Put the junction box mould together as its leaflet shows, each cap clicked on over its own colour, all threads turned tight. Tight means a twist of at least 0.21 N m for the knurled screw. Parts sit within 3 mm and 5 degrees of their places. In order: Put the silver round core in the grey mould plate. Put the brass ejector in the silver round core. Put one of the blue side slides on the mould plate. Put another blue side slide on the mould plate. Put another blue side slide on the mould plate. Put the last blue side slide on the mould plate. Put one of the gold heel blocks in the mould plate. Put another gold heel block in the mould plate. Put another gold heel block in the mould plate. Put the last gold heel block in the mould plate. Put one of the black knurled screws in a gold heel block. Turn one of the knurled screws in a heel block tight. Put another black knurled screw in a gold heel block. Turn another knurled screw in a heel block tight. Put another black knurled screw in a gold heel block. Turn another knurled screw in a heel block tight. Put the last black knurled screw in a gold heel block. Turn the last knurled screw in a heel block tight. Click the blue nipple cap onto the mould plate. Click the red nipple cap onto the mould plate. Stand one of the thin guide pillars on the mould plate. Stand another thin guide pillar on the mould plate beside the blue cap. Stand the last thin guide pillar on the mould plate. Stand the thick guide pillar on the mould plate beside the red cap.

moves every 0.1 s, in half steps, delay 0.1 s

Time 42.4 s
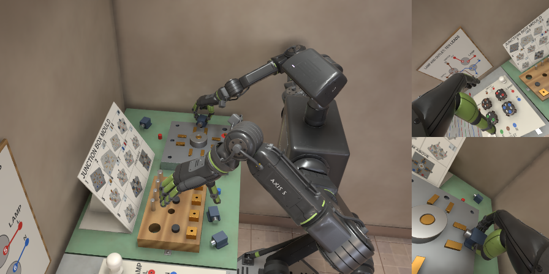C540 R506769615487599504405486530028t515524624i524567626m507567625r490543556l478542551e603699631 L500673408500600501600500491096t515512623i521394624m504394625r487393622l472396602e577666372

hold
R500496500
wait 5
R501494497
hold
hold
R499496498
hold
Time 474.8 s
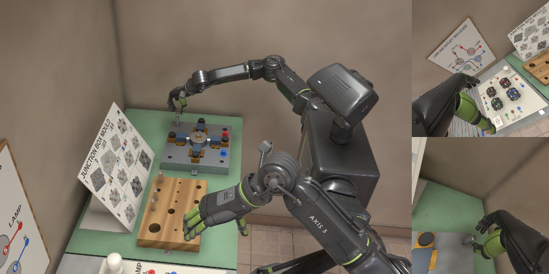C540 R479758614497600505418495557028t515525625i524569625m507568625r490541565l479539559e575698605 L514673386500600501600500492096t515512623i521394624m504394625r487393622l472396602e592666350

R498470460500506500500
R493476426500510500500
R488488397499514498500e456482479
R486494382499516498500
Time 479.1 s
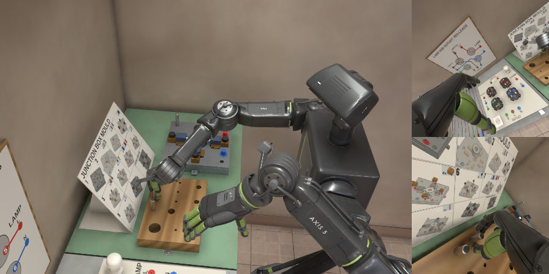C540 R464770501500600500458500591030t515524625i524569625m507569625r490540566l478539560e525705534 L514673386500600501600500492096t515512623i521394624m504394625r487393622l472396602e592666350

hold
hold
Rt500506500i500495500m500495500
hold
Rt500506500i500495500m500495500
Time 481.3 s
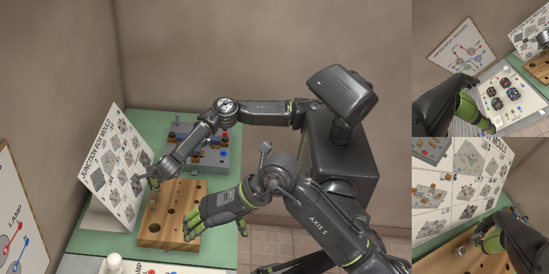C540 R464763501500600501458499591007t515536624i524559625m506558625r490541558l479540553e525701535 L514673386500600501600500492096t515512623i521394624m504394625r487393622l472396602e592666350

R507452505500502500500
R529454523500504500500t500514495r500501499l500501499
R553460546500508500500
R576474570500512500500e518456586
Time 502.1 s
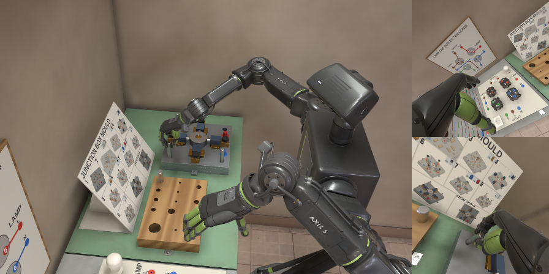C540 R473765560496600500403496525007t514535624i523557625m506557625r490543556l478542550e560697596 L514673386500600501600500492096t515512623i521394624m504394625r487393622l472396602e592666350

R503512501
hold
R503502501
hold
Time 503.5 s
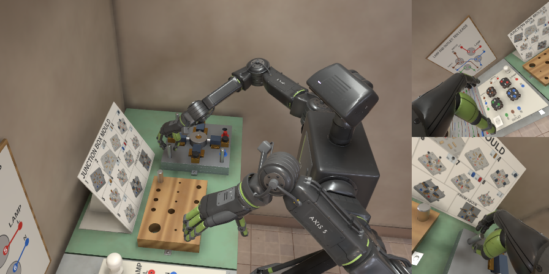C540 R473763560496600500403496525029t514525624i524568625m506569625r490540561l478541555e560696596 L514673386500600501600500492096t515512623i521394624m504394625r487393622l472396602e592666350

R503458501r500500502
R501472502r500500502l501499503
Rr500500502
Rr500500502
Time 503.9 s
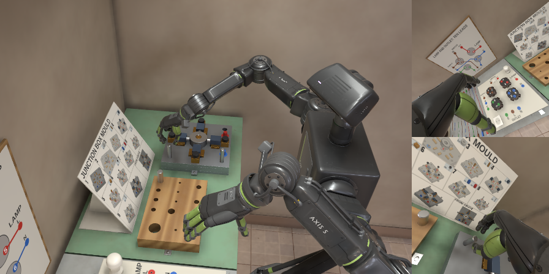C540 R473758560496600500403496525029t515525624i524568625m506569625r490540564l479539559e561694597 L514673386500600501600500492096t515512623i521394624m504394625r487393622l472396602e592666350

Rr500500502
Rr500500502
hold
R501490490t500497500i500504501m500503501
R498476471
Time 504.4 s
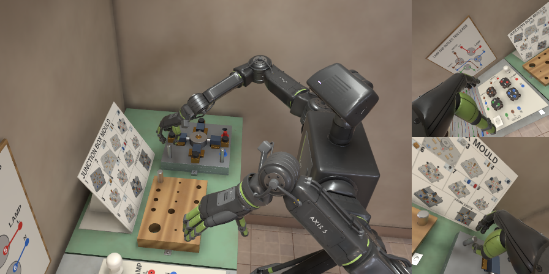C540 R473757559496600500403496525030t514524624i524569625m506570625r490540566l479539559e560694597 L514673386500600501600500492096t515512623i521394624m504394625r487393622l472396602e592666350

R492472440501500497500
R485484408i500501500
R481498389501502497500e431486438
R482510391501502497500
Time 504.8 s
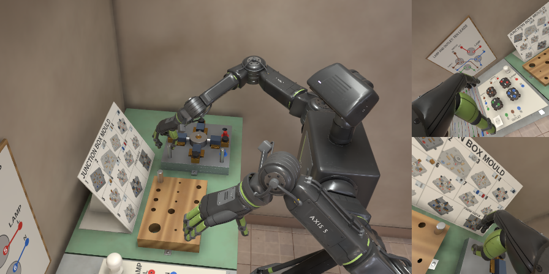C540 R470754541498600500403498526035t514522624i524572626m506572626r490540566l479539559e549692587 L514673386500600501600500492096t515512623i521394624m504394625r487393622l472396602e592666350

R486514409501502497500
R491516434
R495516459
R500514479
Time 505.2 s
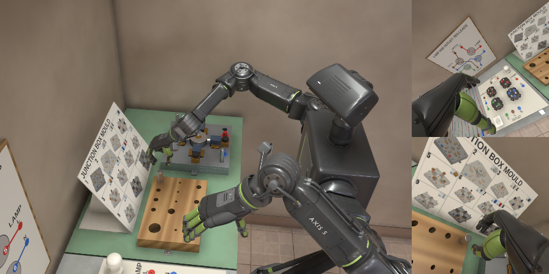C540 R467758526499600500404499527035t514522624i524572626m506572626r490540566l479539559e540693577 L514673385500600501600500492096t515512623i521394624m504394625r487393622l472396602e592666350

R500512491
R501510497
R502506499
hold
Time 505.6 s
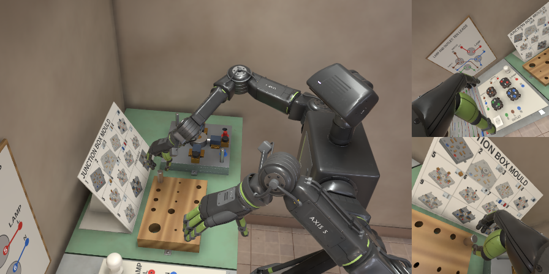C540 R466760524499600500404499526035t514522624i524572626m506572626r490540566l479539559e539694575 L514673386500600501600500492096t515512623i521394624m504394625r487393622l472396602e592666350

hold
R502498503
hold
hold
R503498501499500498500
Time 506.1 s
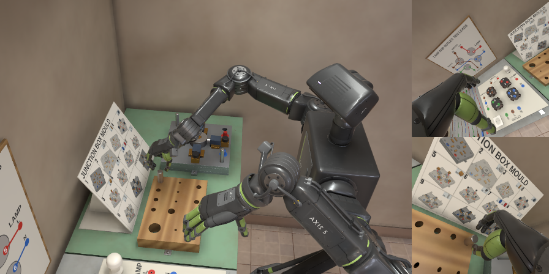C540 R466760524499600500404499526035t514522624i524572626m506572626r490540566l479539559e539694575 L514673386500600501600500492096t515512623i521394624m504394625r487393622l472396602e592666350

hold
R501496502500500500500
R502506503
R503524505
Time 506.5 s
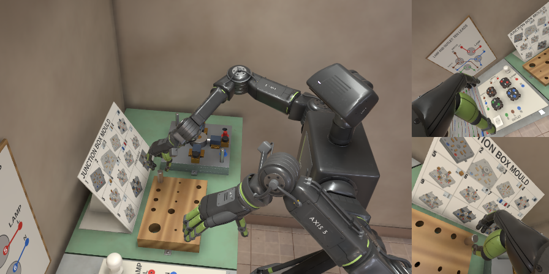C540 R466760524500600500404500526035t514522624i524572626m506572626r490540566l479539559e539694575 L514673386500600501600500492096t515512623i521394624m504394625r487393622l472396602e592666350

R503538505
R502542503
R501532502
R503516501
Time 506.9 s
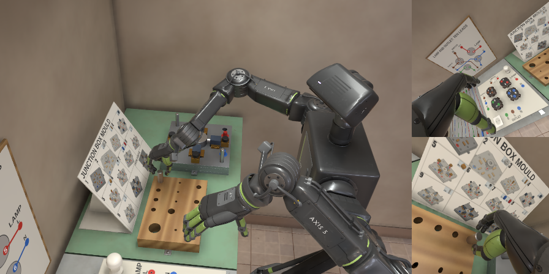C540 R467768525500600500404500526035t514522624i524572626m506572626r490540566l479539559e538698575 L514673386500600501600500492096t515512623i521394624m504394625r487393622l472396602e592666350

hold
hold
Rt501507500i500493500m500493500
Rt501513500i500487500m500487500
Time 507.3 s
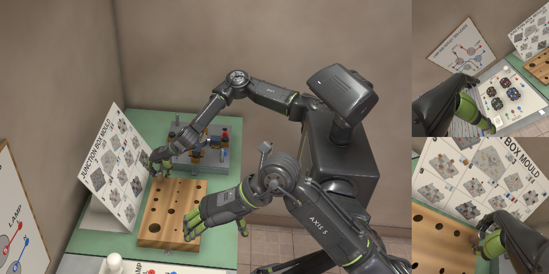C540 R467770525500600500404500526032t515523624i524570626m506570626r490540566l479539559e538699575 L514673386500600501600500492096t515512623i521394624m504394625r487393622l472396602e592666350

Rt500512500i500487500m500487500
Rt500503499i500497499m500497499
Rt501509497i499496498m500497497r500500498l500500499
Rt502517494i498494497m500494496r500500497l500500497
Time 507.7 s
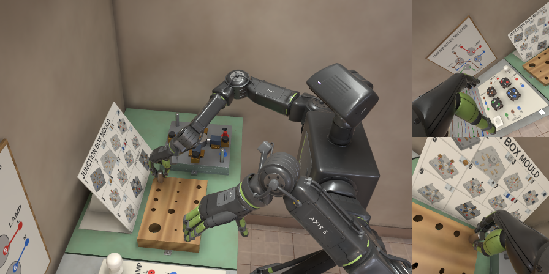C540 R467770525500600500404500526016t515531624i524562625m506562625r490540566l479539559e538699575 L514673386500600501600500492096t515512623i521394624m504394625r487393622l472396602e592666350

Rt502519494i498491497m500491496r500500497
Rr500500497l501501497
Ri499490497m500490496r500500497
Rt501518494r500500497l501501498
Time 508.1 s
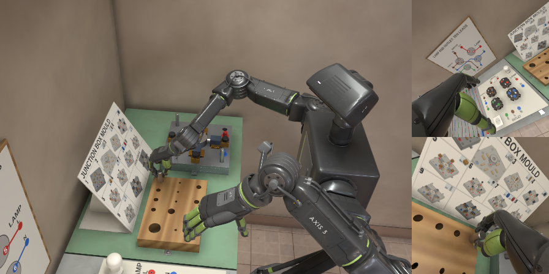C540 R467770525500600500404500526014t516533624i524561625m506562625r490540562l479540555e538699575 L514673386500600501600500492096t515512623i521394624m504394625r487393622l472396602e592666350

Rr500500497l500500498
hold
Rm499491496r500501497l500500498
R501488502
R501472502
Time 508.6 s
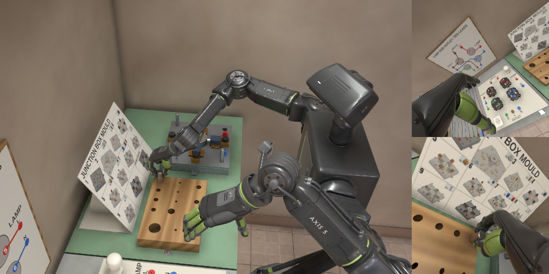C540 R467770525500600500404500526014t515532624i525561625m506561625r490541558l479540553e538699575 L514673386500600501600500492096t515512623i521394624m504394625r487393622l472396602e592666350

R503458501r499501499l500501499
R504452503
R504452503
R501452502t502518494r500501499l500501499
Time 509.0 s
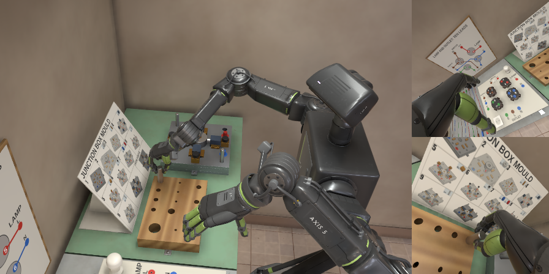C540 R467762525500600500404500526013t515533624i525561625m506561625r490542557l478541552e539694576 L514673386500600501600500492096t515512623i521394624m504394625r487393622l472396602e592666350

R504444503499500498500
R505426504
R520426523
R546444557500502500500
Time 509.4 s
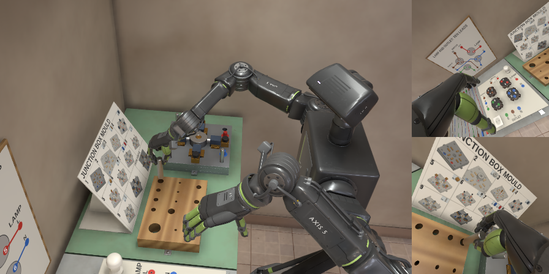C540 R467749525500600500404500526013t515533624i525561625m506561625r490542556l478542551e542688578 L514673386500600501600500492096t515512623i521394624m504394625r487393622l472396602e592666350

R567468586500506500500
R576484599500506500500e584494579
R578494603500506500500e593502576
R577496601500506500500e598510569
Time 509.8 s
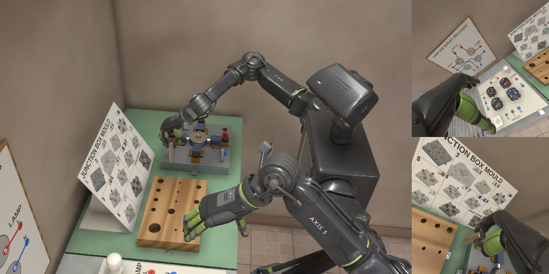C540 R481743543500600500405500530013t515533624i525561625m506561625r490542556l478542551e560687595 L514673386500600501600500491096t515512623i521394624m504394625r487393622l472396602e592666350

R577496601
R577496601499504498500
R579498600499506498500
R579498600502506499500
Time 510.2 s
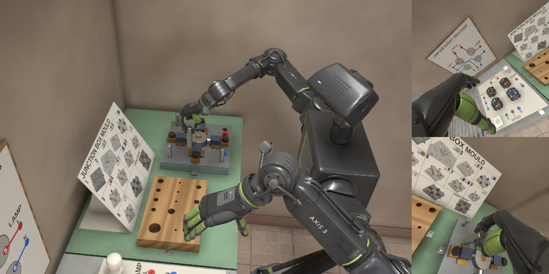C540 R498743565500600499406500533013t515533624i525561625m506561625r490542556l478542551e584692607 L514673386500600501600500492096t515512623i521394624m504394625r487393622l472396602e592666350

R577498601502506499500
R576500599500506500500
R578500598500506500500
R578500598500504500500
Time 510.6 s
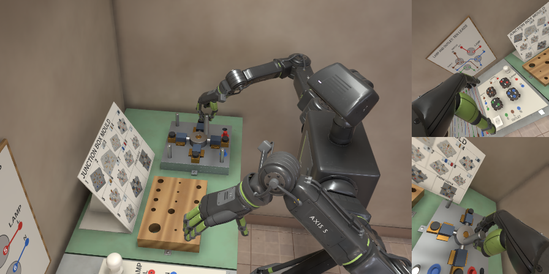C540 R514743587499600500407499538013t515533624i525561625m506561625r490542556l478542551e610701610 L514673386500600501600500492096t515512623i521394624m504394625r487393622l472396602e592666350

R573506594500504500500e600544483
R567514586500506500500
R549526562
R526538534
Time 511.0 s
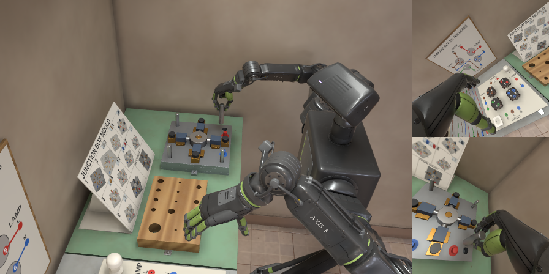C540 R528745605499600500409499541013t515533624i525561625m506561625r490542556l478542551e626708607 L515673386500600501600500492096t515512623i521394624m504394625r487393622l472396602e592666350

R508538509
R498528501
R497518499
R499510498
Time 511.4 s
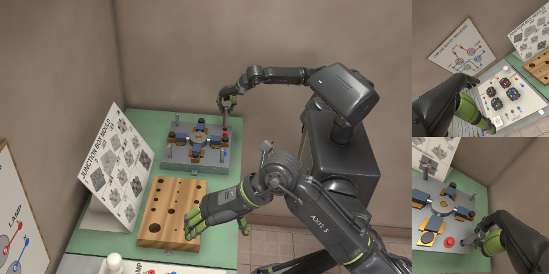C540 R532754609500600500409500541013t515533624i525561625m506561625r490542556l478542551e630709605 L514673386500600501600500492096t515512623i521394624m504394625r487393622l472396602e592666350

R501504497
hold
hold
hold
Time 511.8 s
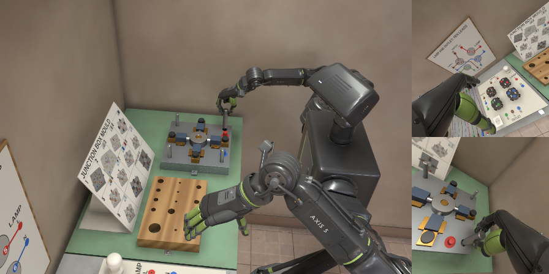C540 R532755609500600500409500541013t515533624i525561625m506561625r490542556l478542551e630708605 L515673386500600501600500492096t515512623i521394624m504394625r487393622l472396602e592666350

hold
R500496500
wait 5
R498498497
hold
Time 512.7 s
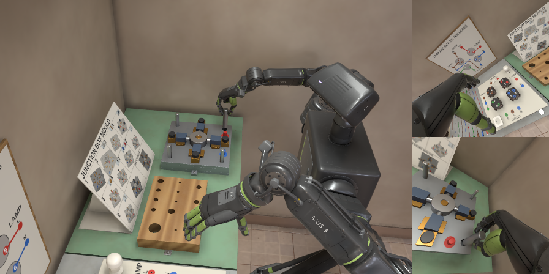C540 R532755609499600500409500541013t515533624i525561625m506561625r490542556l478542551e630708605 L515673386500600501600500492096t515512623i521394624m504394625r487393622l472396602e592666350

hold
hold
R500502500
R502508499499500503500
